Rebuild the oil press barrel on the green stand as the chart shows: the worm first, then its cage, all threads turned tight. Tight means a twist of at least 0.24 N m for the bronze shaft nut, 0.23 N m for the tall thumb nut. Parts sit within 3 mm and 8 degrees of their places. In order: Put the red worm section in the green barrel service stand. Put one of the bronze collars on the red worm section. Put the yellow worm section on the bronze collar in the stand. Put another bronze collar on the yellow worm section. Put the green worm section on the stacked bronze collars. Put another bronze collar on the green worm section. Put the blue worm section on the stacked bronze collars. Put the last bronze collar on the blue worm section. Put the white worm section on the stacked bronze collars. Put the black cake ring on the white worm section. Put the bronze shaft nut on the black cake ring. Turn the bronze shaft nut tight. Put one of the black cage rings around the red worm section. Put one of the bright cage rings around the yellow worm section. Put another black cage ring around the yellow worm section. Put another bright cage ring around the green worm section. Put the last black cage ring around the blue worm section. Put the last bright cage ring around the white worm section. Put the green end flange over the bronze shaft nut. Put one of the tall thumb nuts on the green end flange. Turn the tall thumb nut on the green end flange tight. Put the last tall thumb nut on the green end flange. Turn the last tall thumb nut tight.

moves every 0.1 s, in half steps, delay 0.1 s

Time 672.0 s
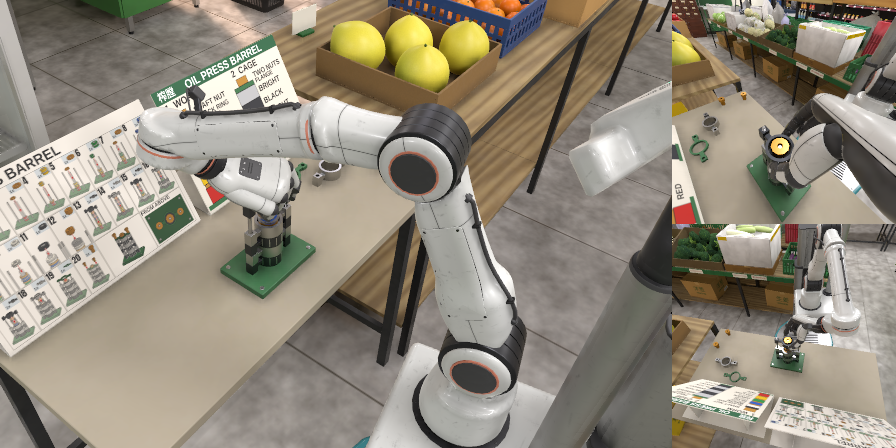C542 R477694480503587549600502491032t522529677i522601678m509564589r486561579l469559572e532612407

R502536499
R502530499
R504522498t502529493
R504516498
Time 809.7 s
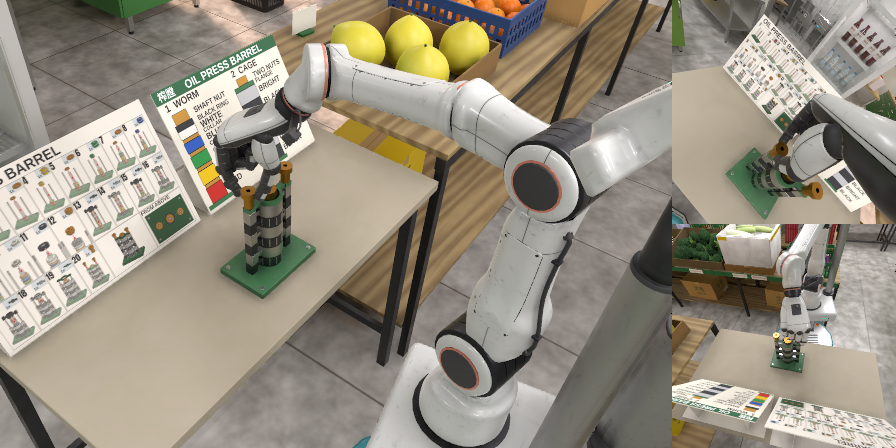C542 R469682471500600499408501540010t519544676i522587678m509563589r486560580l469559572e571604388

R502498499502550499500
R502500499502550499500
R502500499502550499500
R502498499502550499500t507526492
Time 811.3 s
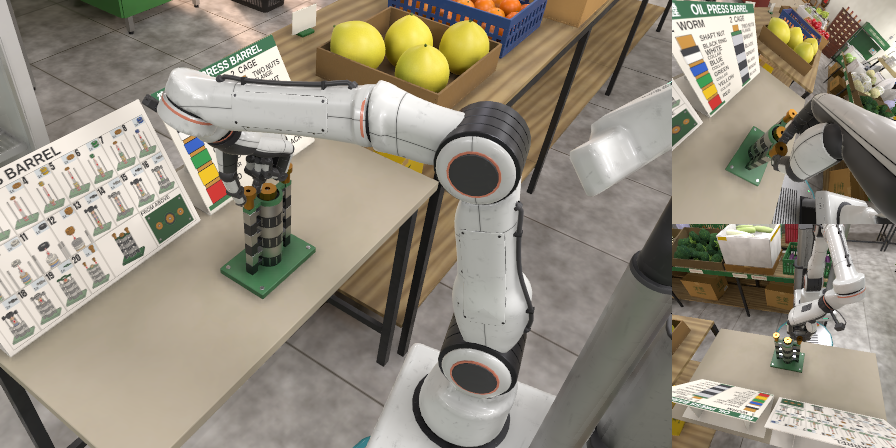C542 R469682470499600500570500572011t521543676i522587678m509564589r486560580l469559572e544608401

R501498502499576498500t506527491i504474491
R501498502499576498500
R501498502497570499500
R501498502497562499500
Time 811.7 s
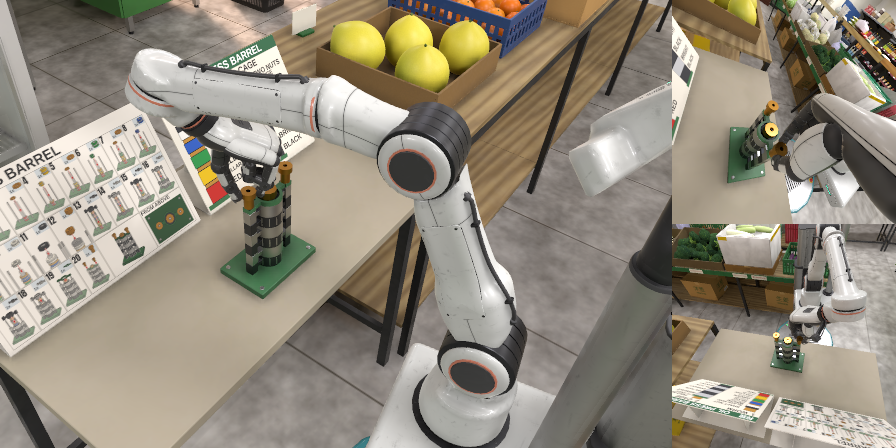C542 R469682470500600501597500525011t521544676i522587678m509564589r486560580l469559572e530614410

R501498502497546499500
hold
hold
R503498501500500500500
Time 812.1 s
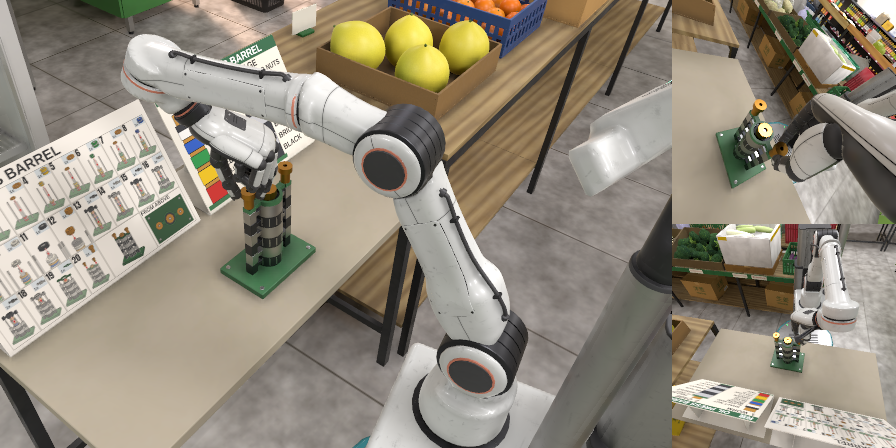C542 R469682470501600500600499505011t521544676i522587678m509564589r486560580l469559572e526617414

hold
hold
R503498501500502500500t504515496i502485496
Rt500501500i500499500
R503498501500504500500t500499500i500501500
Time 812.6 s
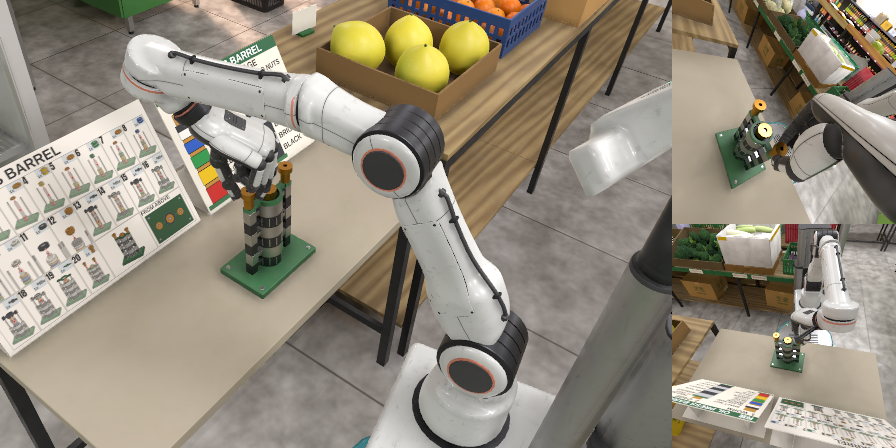C542 R469682470501600500600499504012t520543676i522588679m509564589r486560580l469559572e526617414

R503498501t500499500i500501500
R503498501501502502500t501499500i500501500
R502498499501498502500t501498500i500502500
R502498499500476500500t501495500i500507499m500500503r500498503l500499502
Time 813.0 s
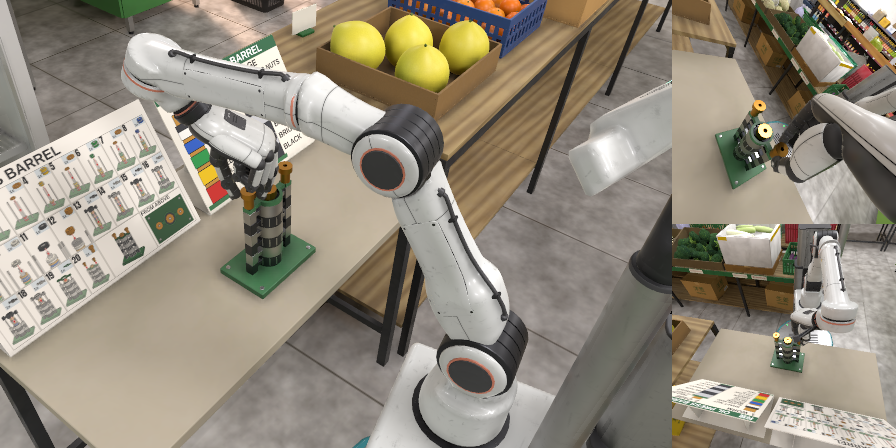C542 R469682471500600500600500502015t520541677i522590679m509564589r486560580l469559572e526617414

R502498499500452500500i499506499m500498509r500497509l501497508
R502498499500436500500t500499500i499503500m500499506r500499507l500499506
R502496499500428500500m499499509r500499504l500499503
R502496499501424502500i500499500m499500508r500500503l501498504
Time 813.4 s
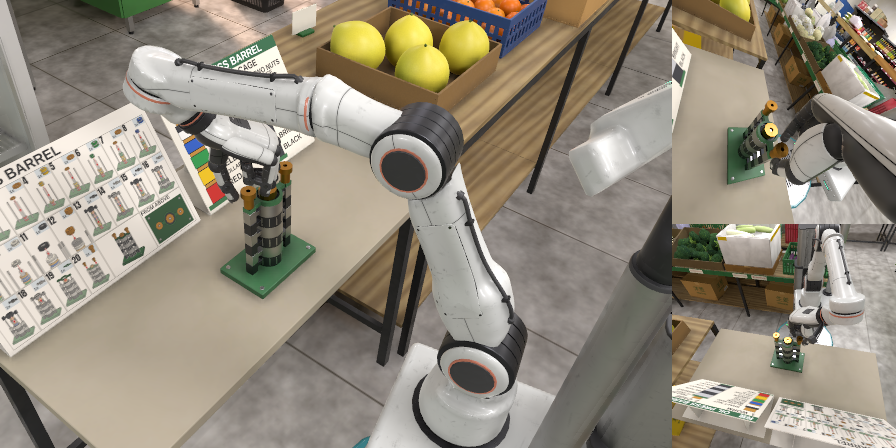C542 R469683471501600499589499545021t521537677i521596678m509562598r486558587l469557578e534612407

R502496499501424502500m499500507
R502498499501424502500r500500503l501499504
R502498499501424502500m500500502r500500503
R503496497502424504500i500499500r500500503l500500502
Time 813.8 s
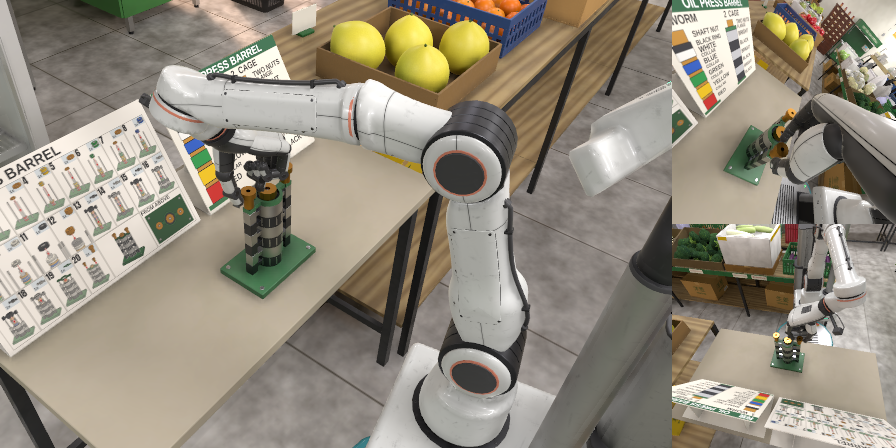C542 R469683471502600499551500586020t521538677i521596678m509562604r486558591l470555583e550606399

R503496497502424504500
R502496499502424504500r500499501
R502496499502426504500
R502496499502424504500
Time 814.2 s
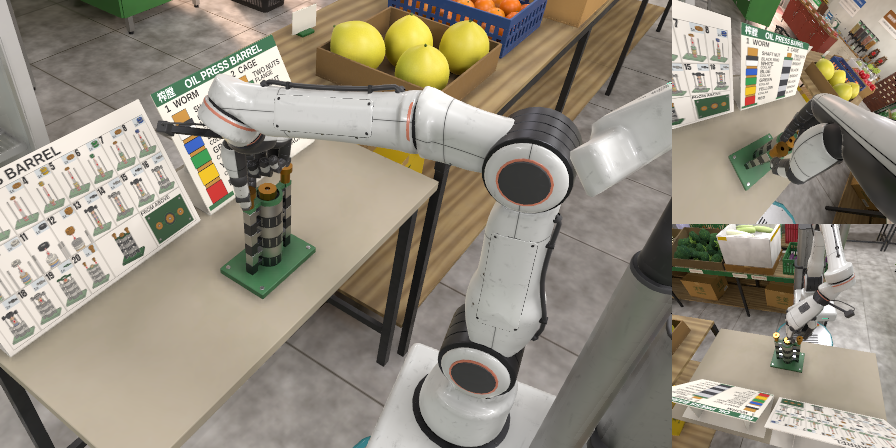C542 R469683471502600499503501600020t521538677i522596678m509561605r486557593l469555584e562604394

R502498499499426503500
R503498501499430503500
R503498501500436504500
R503496501502444504500
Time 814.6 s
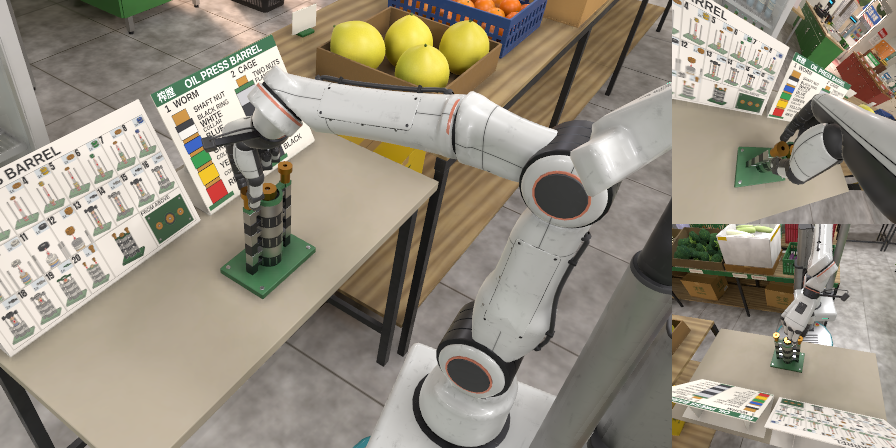C542 R469683470502600499446502584020t521538677i522596678m509561605r486557593l469555584e574605387

R503496501502448504500
R503498501500450504500
R501498502499452503500
R500498500499452503500
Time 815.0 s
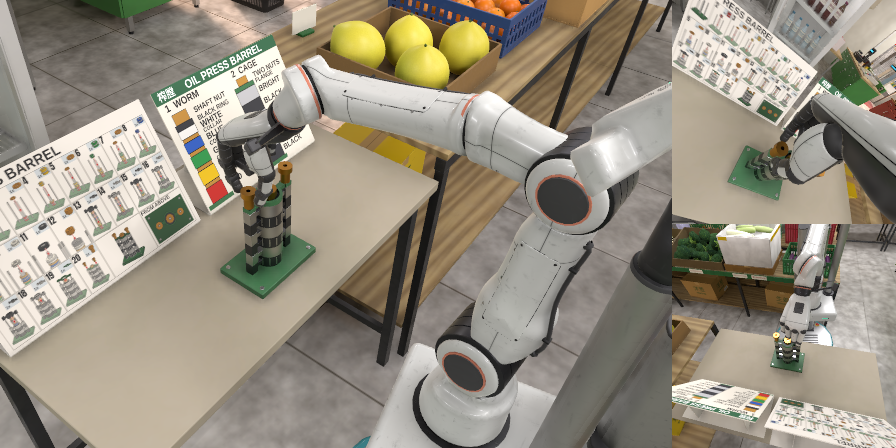C542 R469682471501600501419501559020t521538677i522596678m509561605r486557593l469555584e574605386

R500498500499450503500
R501498502499448503500
R501500502498446501500
R500500500498440501500
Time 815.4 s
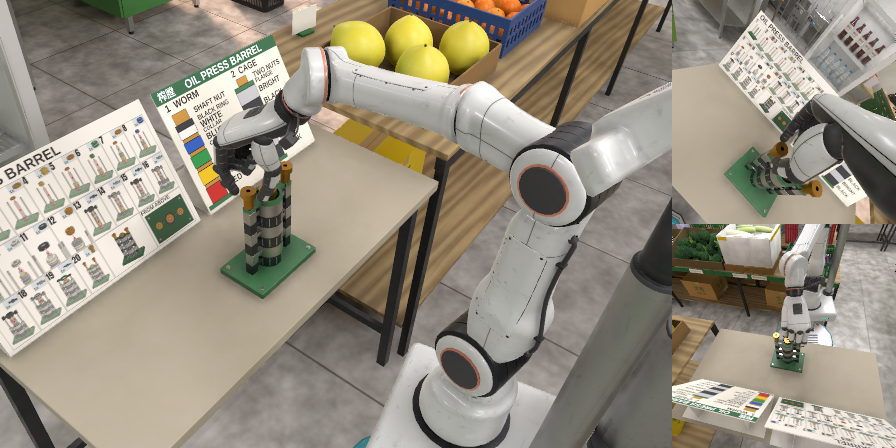C542 R469682471501600501403500524020t521538677i522596678m509561605r486557593l469555584e569604389

R500500500498434501500
R503498501496430502500
R503498501496428500500
R500500500497426499500
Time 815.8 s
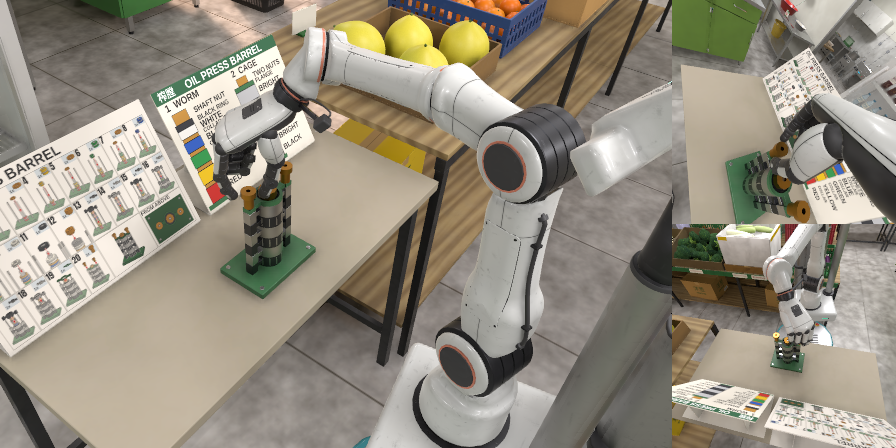C542 R469682471500600502404500473020t521538677i522596678m509561605r486557593l469555584e560605401

R500500500497424499500
R500500500497424497500
R500500500497424497500
R500500500497428497500
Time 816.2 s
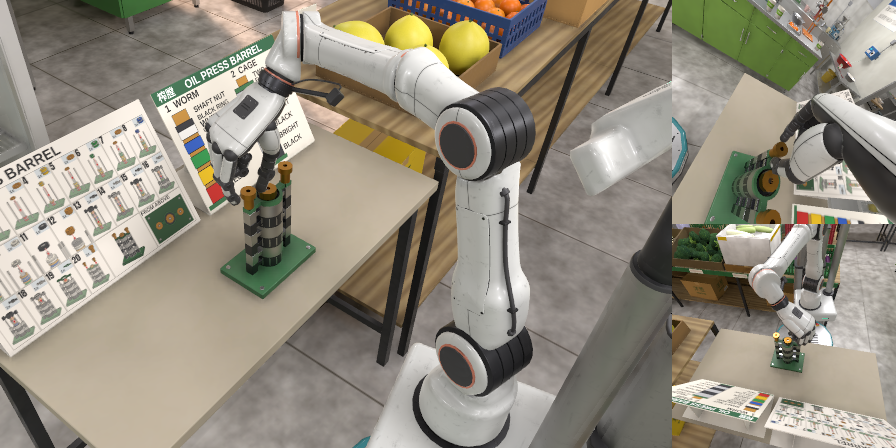C542 R469682471499600502434501425020t521538677i522596678m509561605r486557593l469555584e549609415

R502500499497438497500
R502500499497454497500i500499500
R499500498497476497500
R500498500498492496500
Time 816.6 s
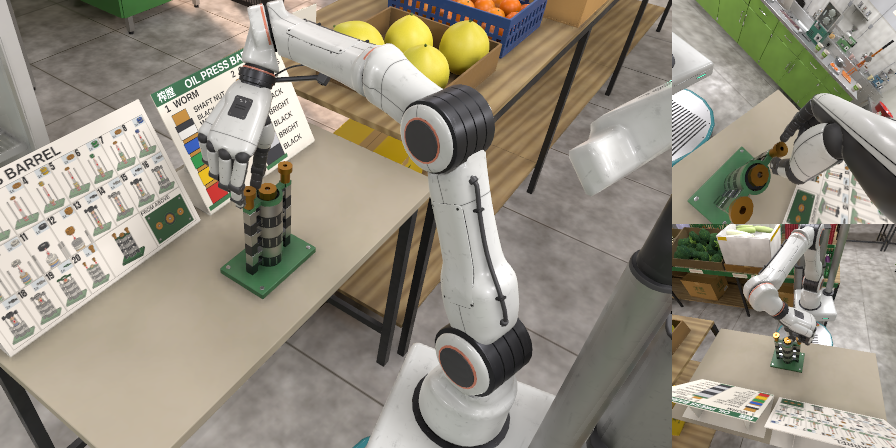C542 R469682471499600501463500407019t521538677i522596678m509561605r486557593l469555584e542614422

R502498499
hold
Rt500504500i500495500
R501498497500502500500t500505500i500494500
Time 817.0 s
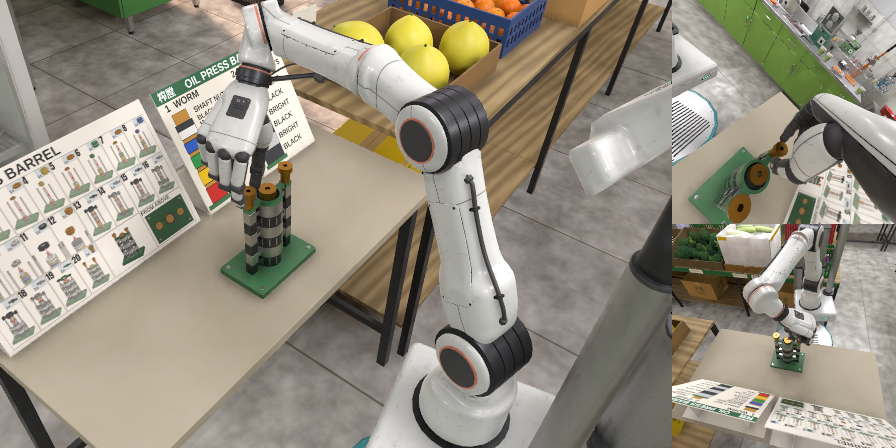C542 R469682471500600500463500407018t521539677i522594678m509561605r486557593l469555584e541614423

Ri500494500
R504498498500504500500t500504500i501494500
Rt500499500i500493500
R502498499500502500500t501507498i501491497m500500499r500500499l501501499
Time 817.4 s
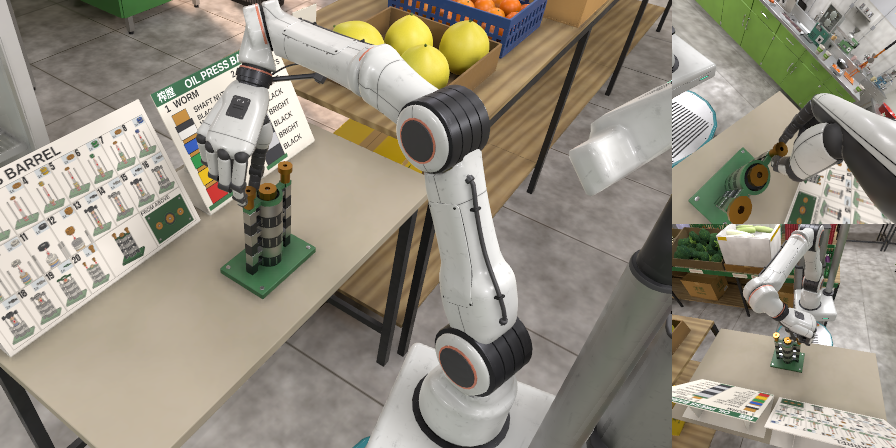C542 R469682470500600500461500408012t521542677i522589679m509562605r486557593l469555584e542614423

R502500499500510500500t502518495i502482494m500500496r500501496l501501497
R503500501500526500500t503528491i504474490m500500495r500500496l501501496
R503498501501544502500t503527491m500500495r500500496l501501496
R503498501501560502500t503527491i505473490m500500495r500500496l501501496
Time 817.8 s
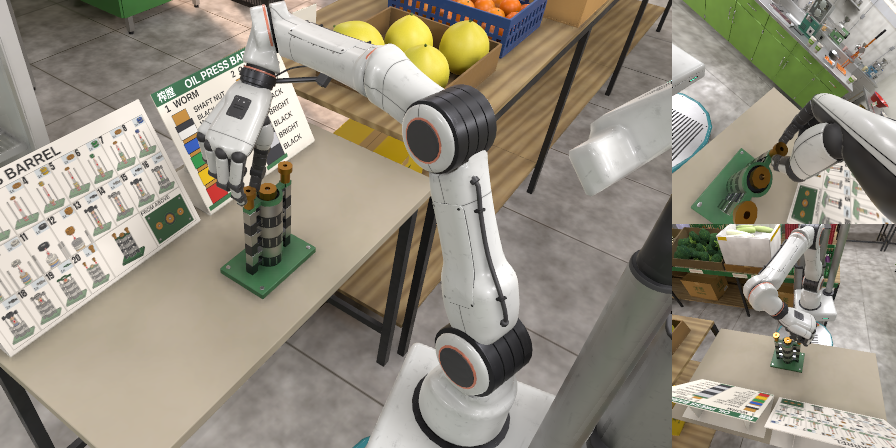C542 R468683471501600500445500416009t521544676i522587678m509562600r486557589l470556580e545612420

R504498498501572502500m500500496r500500496l501501497
R504498498503576501500m500500496r500501496l500501497
R504498498503576503500m500500496r500501496l500501497
R504498498503576503500
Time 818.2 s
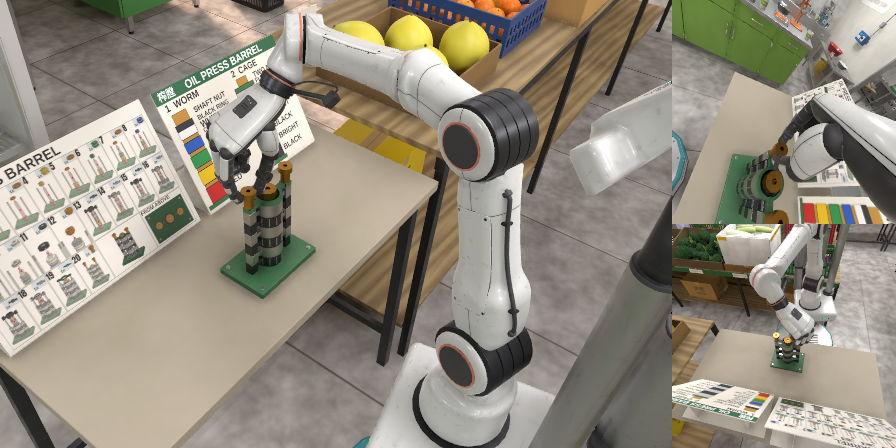C542 R468683471501600499409501457009t520544676i523587678m509562595r486558584l470558576e556606407

R504498498503574503500m500500496r499501497l500501497
R504498498503572503500
R504498498503570503500t504527492m500501497r499502498
R503500497503564501500
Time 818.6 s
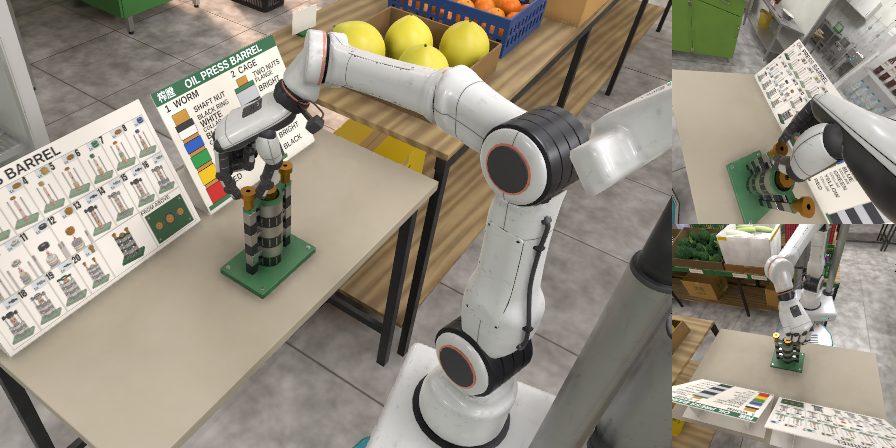C542 R469683471500600499401500510010t521544676i523587678m509563591r486559581l469559573e566604393

R503500497504558500500
R501500497504554498500m500501499r500502499l500501499
R501500497502552499500
R501500497502550499500
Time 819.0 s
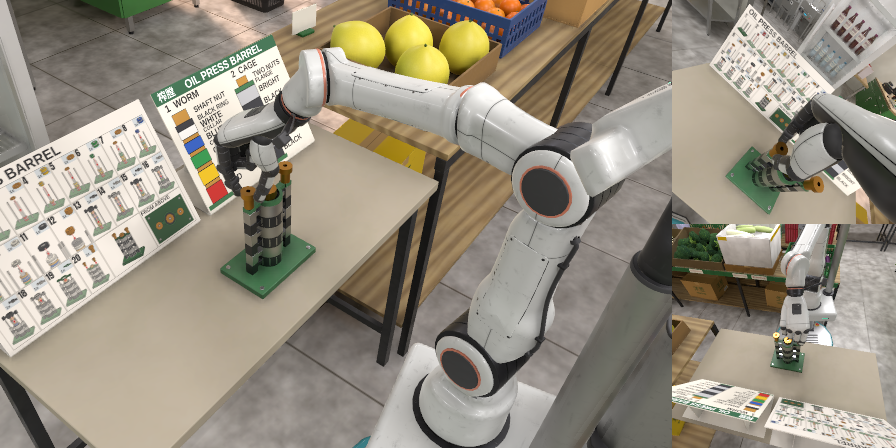C542 R469682471501600499411501546010t521544676i523587678m509564590r486561580l469560572e571604387

R503500497502548499500
R501500497502548499500
R501500497502550499500
R501500497502554499500
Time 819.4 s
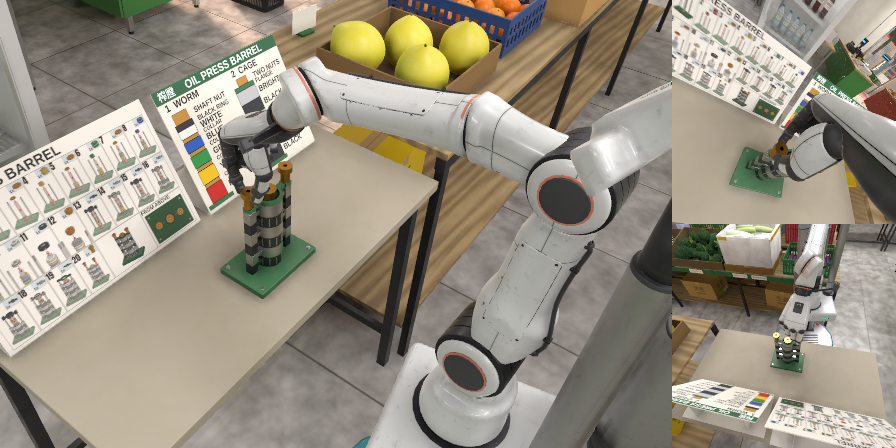C542 R469682471500600499437500578010t521544676i523587678m509564589r486561580l469560572e575605386

R501500497501558497500
R502500499501564497500
R502500499501572497500t505526491
R500500500501576497500
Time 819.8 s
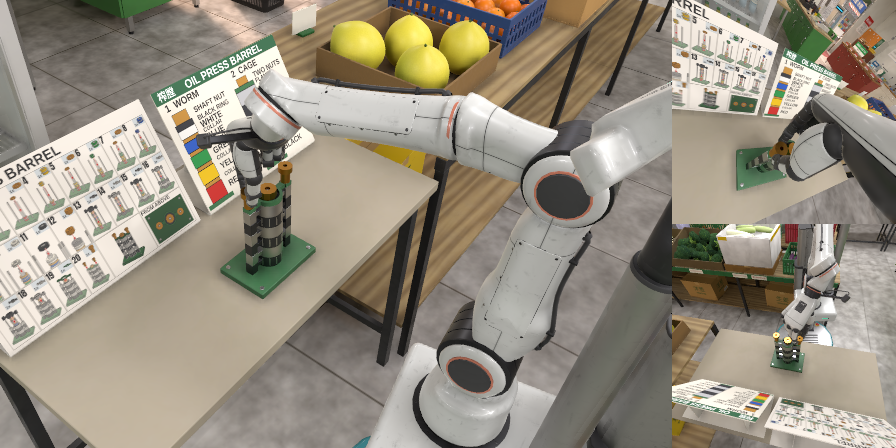C542 R469682471499600500480500598010t522544676i523587678m509564589r486561580l469560572e571604389

R500500500501576497500
R500498500500574496500
R500498500498576496500
R498500501498576496500
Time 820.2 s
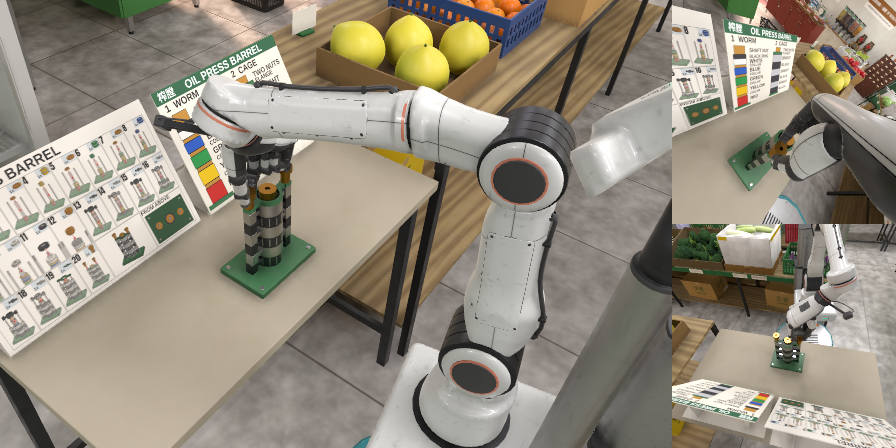C542 R469682470499600500529500596010t523544676i523587678m509564589r486561580l469560572e561604394

R498498501499576498500
R500498500499576498500
R501498502498576496500
R499498503498576496500
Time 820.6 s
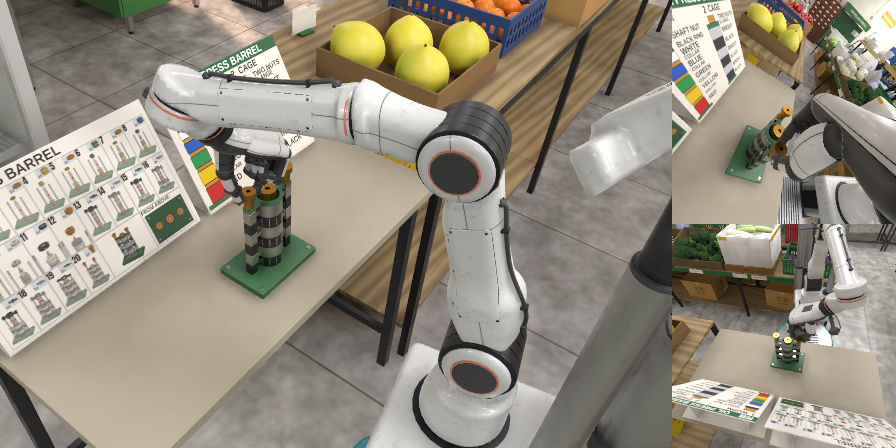C542 R469682470500600500581500559010t523544676i523587678m509564589r486561580l469560572e540609404

R501498502499576498500
R501498502497570499500
R501498502497560499500
R501498502498540501500
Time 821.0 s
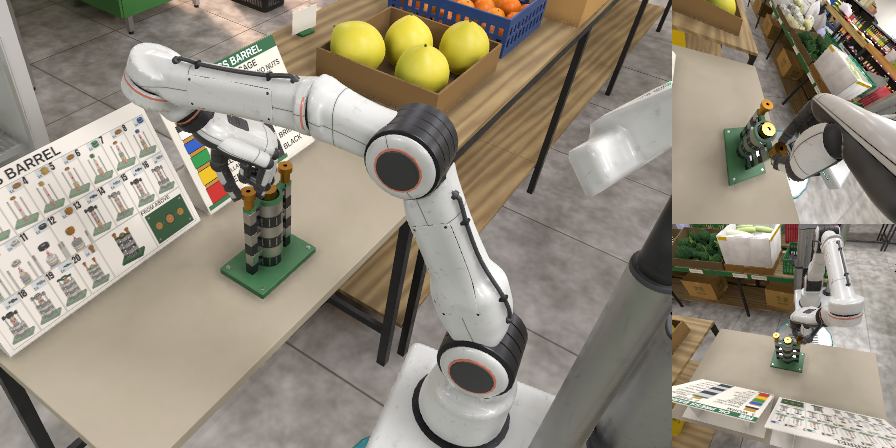C542 R469683470501600500599499512010t522544676i523587678m509564589r486561580l469560572e528616412

R502498504500518500500
hold
hold
Rt502518495i502480494
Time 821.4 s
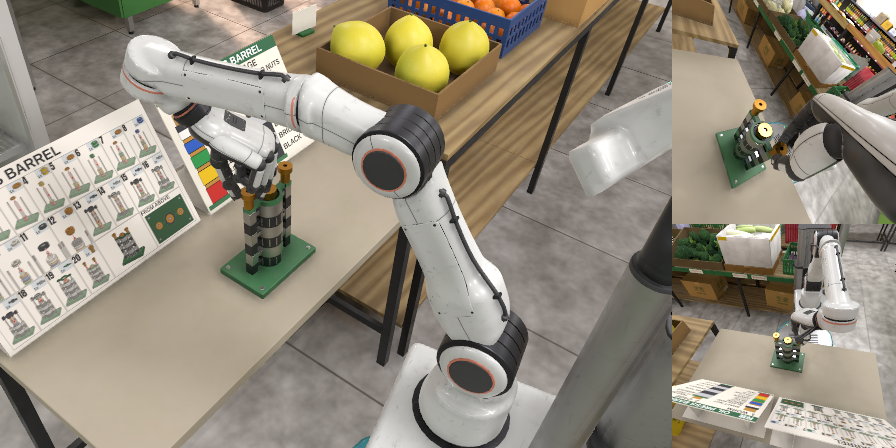C542 R469683470501600500600499504010t522544676i523587678m509564589r486561580l469560572e526617414

R503498501500502500500t501505499i501494499
R503498501500504500500t500499500i500501500
Rt500499500
R503498501500502500500t500499500i500501500
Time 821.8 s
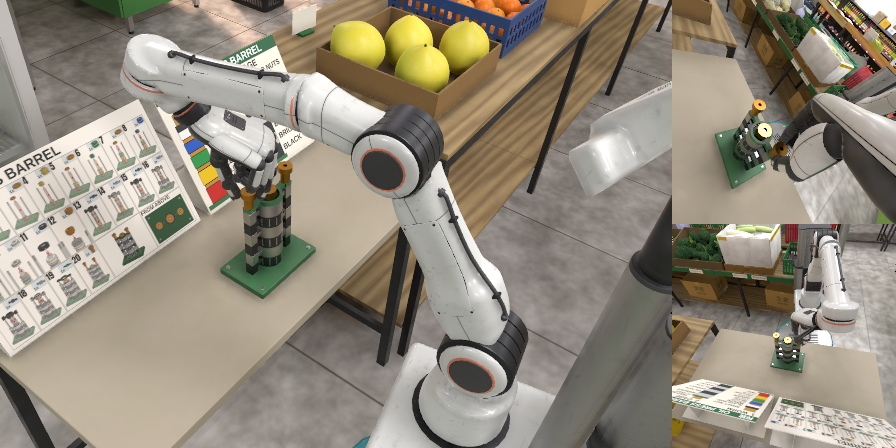C542 R469683470501600500600499502013t521542677i523589679m509564589r486561580l469560572e526617414

R503498501500498500500t501498500i500502500
R503498501498476501500t501495499i500507499m500500503r500499502l500499502
R502498499498452501500t501494499i499506499m500497506r500496505l501498505
R503498497501436502500t500497500i499503500m500498511r500499504l501497508
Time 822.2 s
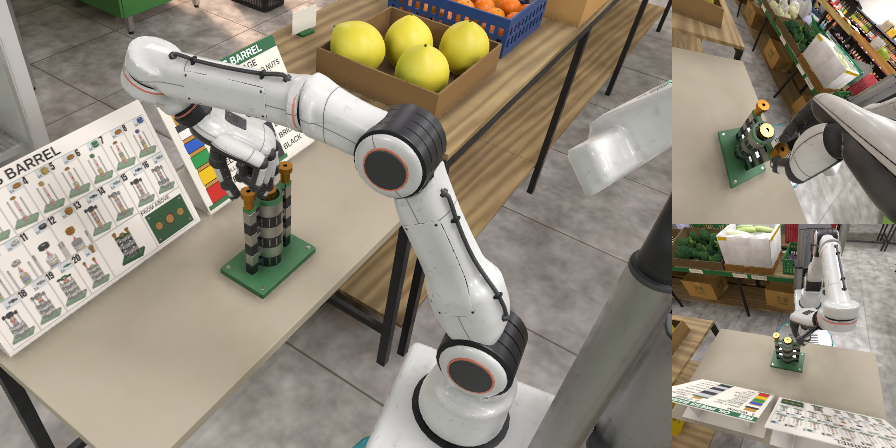C542 R469683471501600499598499520020t522537676i522595678m509563592r486559582l469559574e528615411

R502498499503426501500t499500501i499500500m500498510r500498508l500499504
R502496499501424502500m500500507l501497505
R502496499501424502500r500499507l501498504
R502496499501424502500t500501500m499501503r500500503l501499504
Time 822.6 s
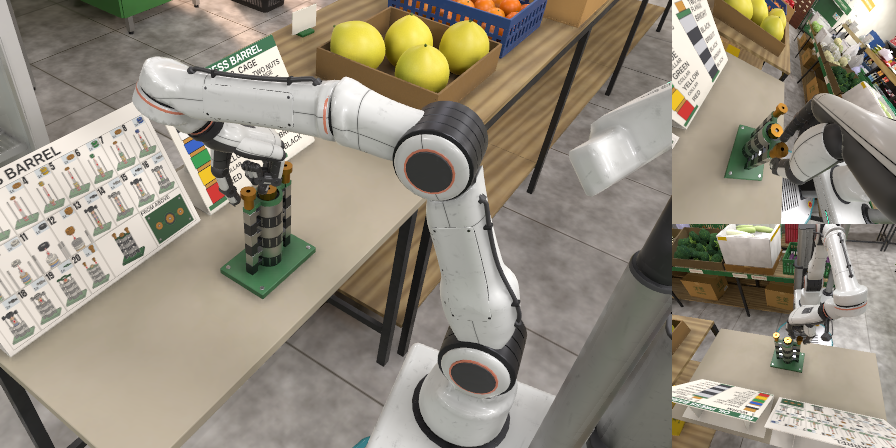C542 R469683471501600499573500569020t521537677i522595678m509561603r486557591l470555582e542609403

R501496497502424504500r500500503
R501496497502422504500l500500502
R504496498502422504500m500500501
R502498499502424504500
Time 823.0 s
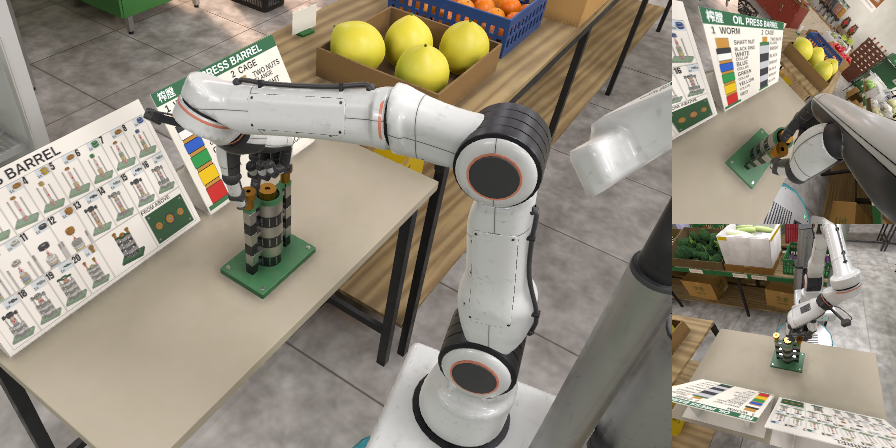C542 R469683471501600499524501597020t521538677i522596678m509562605r486557594l469555585e559605395

R502498499502424504500
R502496499501424502500
R504496498501424502500
R504498498500432504500
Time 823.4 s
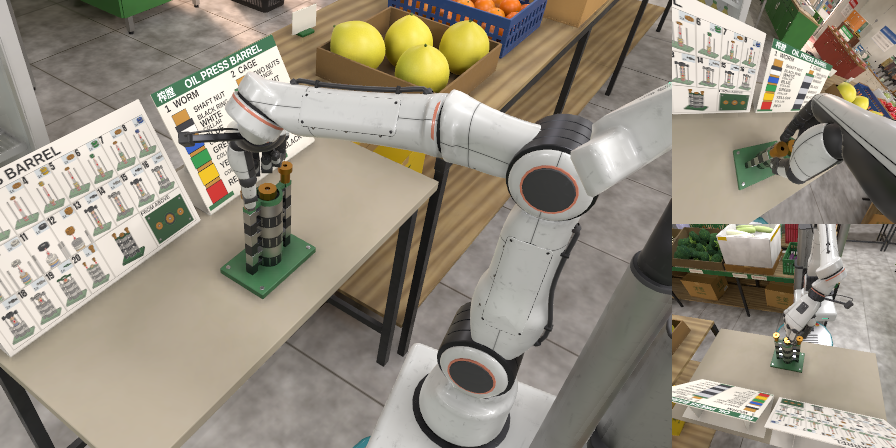C542 R469683470502600499467501594020t521538677i522596678m509561605r486557594l469555585e571604389

R503498501500440504500
R503496501500444504500
R501496502500448504500
R503498501500450504500
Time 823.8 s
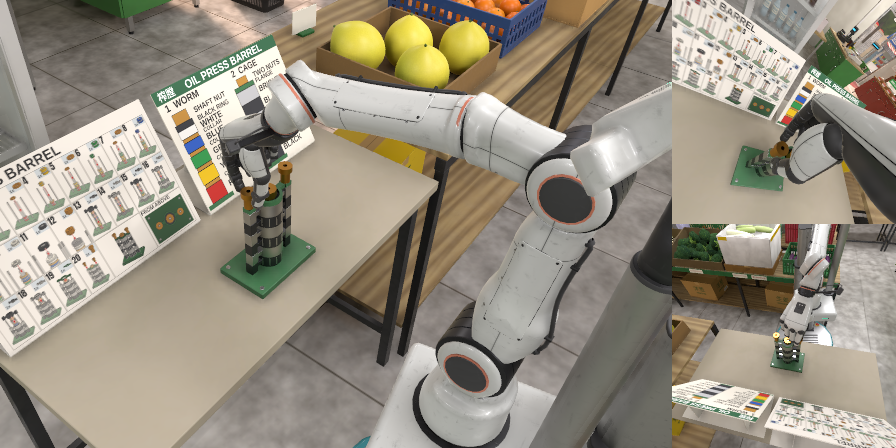C542 R469683470501600500431501572020t521538677i522596678m509561605r486557594l469555585e574605386

R503500501499450503500
R500498500499452503500
R500498500499450503500
R500498500499448503500
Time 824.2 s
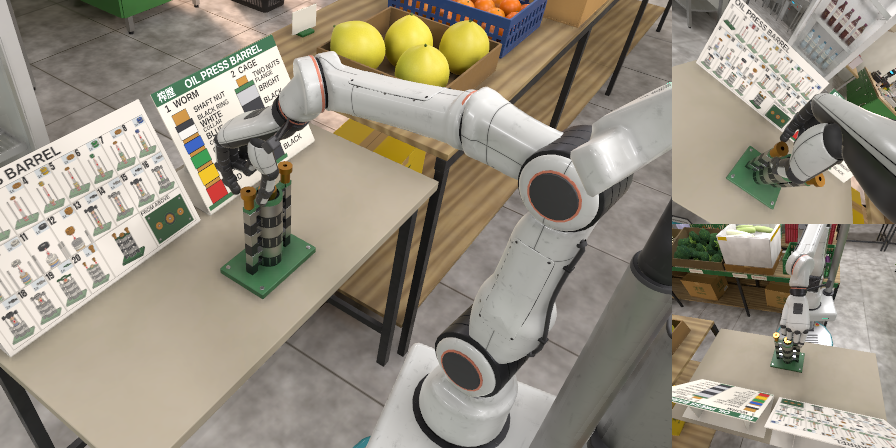C542 R469683470501600501411501546020t521538677i522596678m509561605r486557594l469555585e573605386

R501498502498444501500
R501500502498440501500
R500500500498434501500
R500498500498430501500
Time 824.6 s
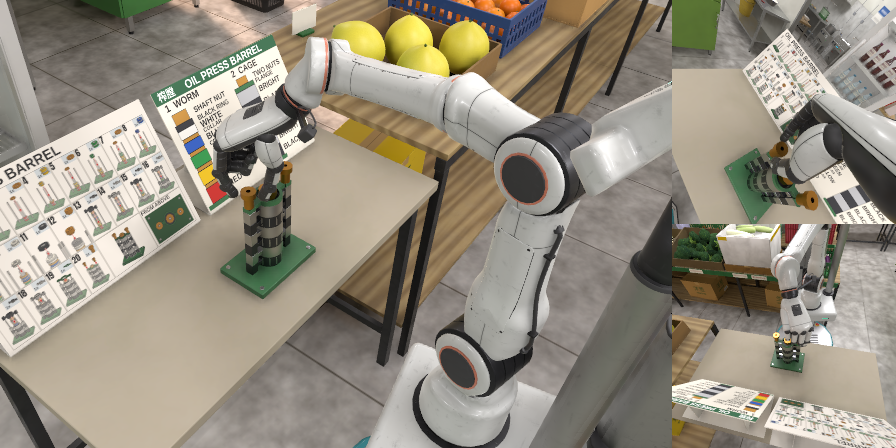C542 R469683471500600502400500498020t521538677i522596678m509561605r486557594l469555585e565604395

R500498500497426499500
R502500499496426500500
R502500499496424500500
R500500500497424497500
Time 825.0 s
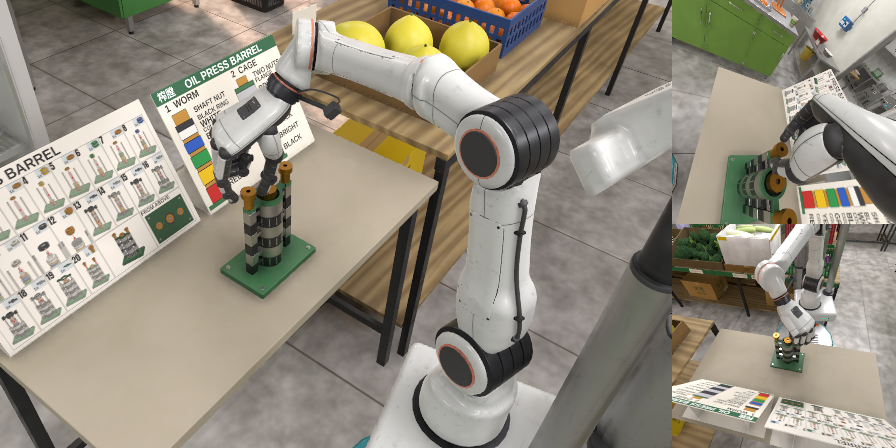C542 R469683471499600502416500446020t521538677i522596678m509561605r486557594l469555585e555607408

R500500500497424497500
R500500500497428497500
R502500499497436497500
R499500498498450496500
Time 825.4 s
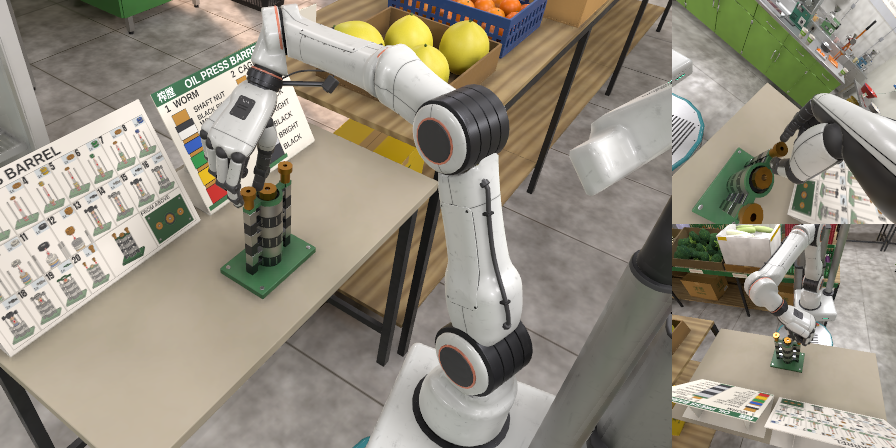C542 R469683471498600501455500411020t521538677i522596678m509561605r486557594l469555585e544612421

R500500500498472496500
hold
hold
R501498497499502498500t500502500
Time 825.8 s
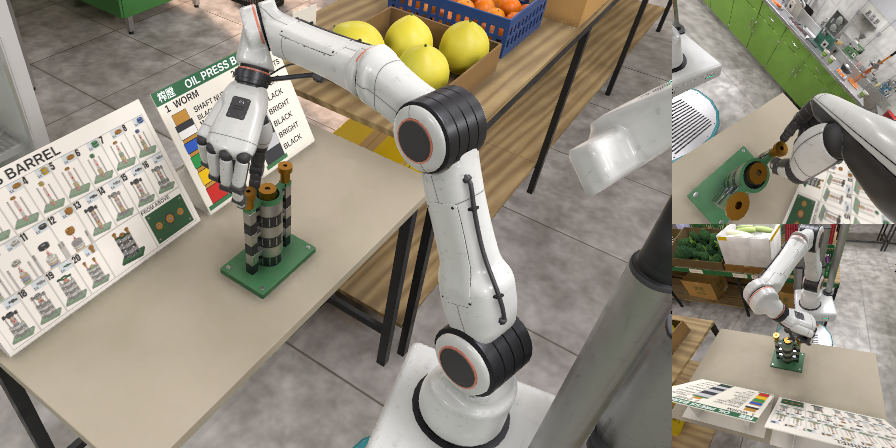C542 R469683471500600500467500406020t521538677i522596678m509561605r486557594l469555585e540614423

Rt500506500i500495500
R504498498500502500500
R504498498500504500500t500505500i500495500
Rt500499500i500495500
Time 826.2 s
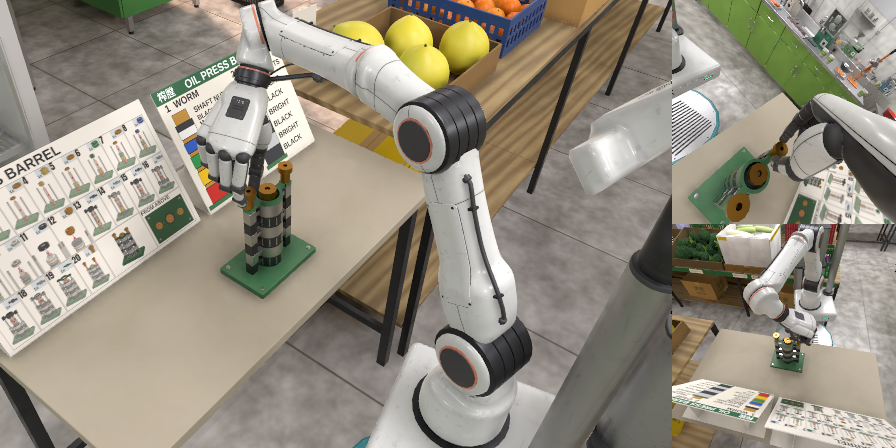C542 R469683471500600500465500406013t521542677i522591678m509561605r486557594l469555585e541614423

R501498497500506500500i500494500
R501498497500520500500t500506499i500495499
R502498499500538500500t502518495i502487495m500500497r500500497l501501497
R503498501501556502500t503528492i504479492m500500495r500500496l501501496
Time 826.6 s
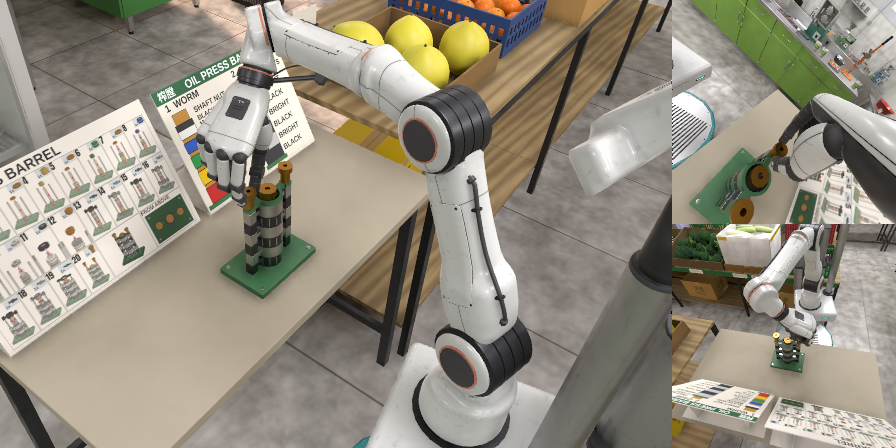C542 R469683470501600500451501413010t520543677i522588678m509562604r486557593l469555584e543612421

R503498501501570502500t504529490i504476491r500500496
R504496498502576504500m500500495r500500496l501501496
R504496498503578503500m500500496r500500496
R501498497503576503500m500500496r500501496l501501497
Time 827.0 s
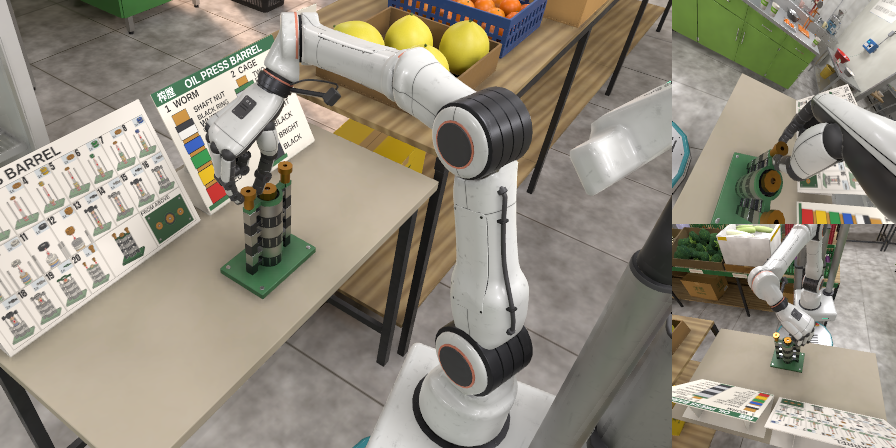C542 R469683471502600499413501451008t519545676i523588678m509562598r486557587l470557579e554607409

R501498497503576503500t506527491i503475491m500500496r500501496l500501497
R502498499503576503500m500500496r499501496l500501497
R502498499503572503500t507528491m500500496r499501496l500501497
R502498499503566503500m500500496r499501497l500501497
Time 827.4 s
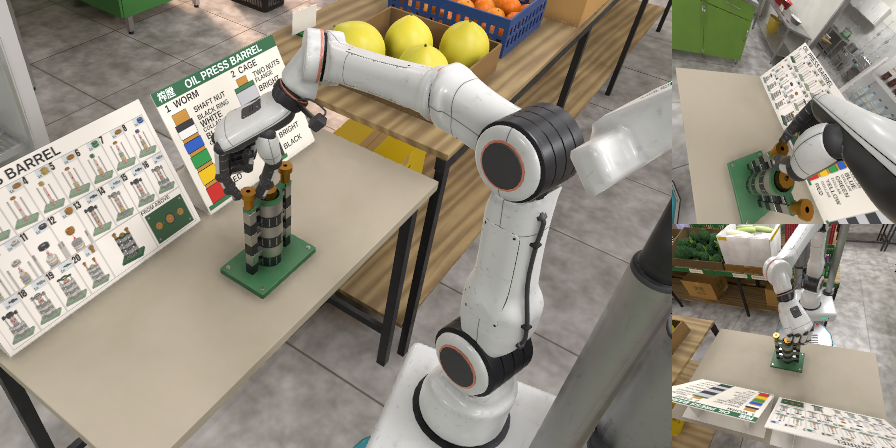C542 R469683471501600499400501505009t520545676i522587677m509562593r486558583l469558575e565604395

R502498499505560502500
R502498499504558500500m500502498r500502498l500501498
R502498499503554501500
R502498499503550501500
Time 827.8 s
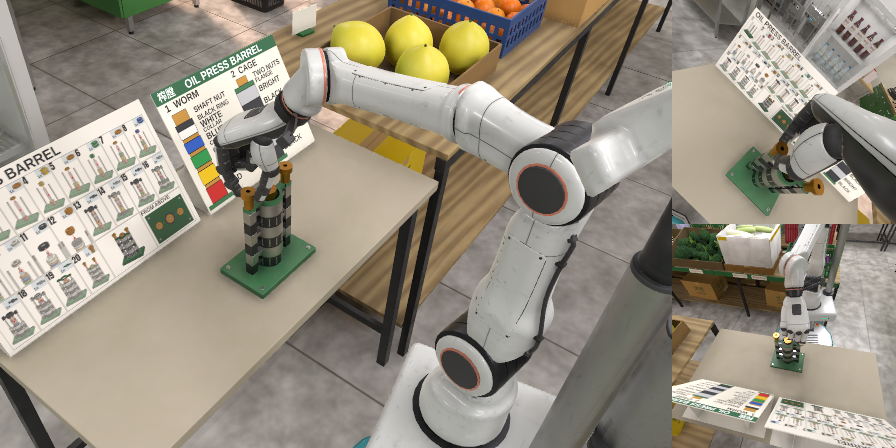C542 R469683471500600499411501546010t520545676i522587678m509564589r486560580l469560572e572604387

R501498497502550499500
R501498497502550499500
R502498499502550499500
R502498499502552499500
